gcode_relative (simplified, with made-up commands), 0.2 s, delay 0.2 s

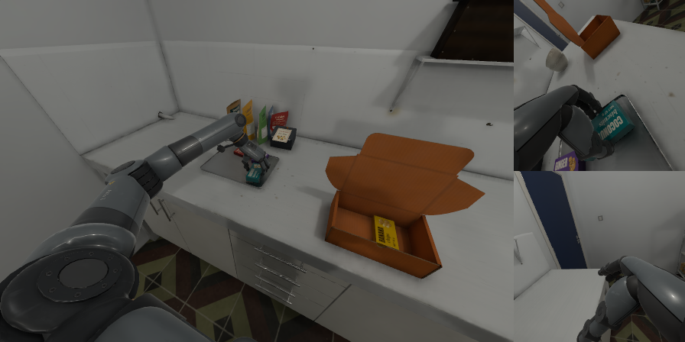R 268 -472 350, 74 -13 -66, -10 -99 9, 96, tips 17 -13 122, 29 106 123, 6 107 125, -18 107 121. L 651 278 39, 12 2 -99, -11 99 0, 50, tips 17 -13 124, 27 -80 124, 6 -79 124, -13 -41 63. Base. Head 24 40. Camera 128 35 511, 70 32 -64, 41 -91 0

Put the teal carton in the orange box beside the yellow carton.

T2 G91 G1 X-0.4 Y0.2 Z10.6 A0.0 B0.0 C0.0 S35.3
T2 M100 (ring) 0.0 -1.0 -1.9
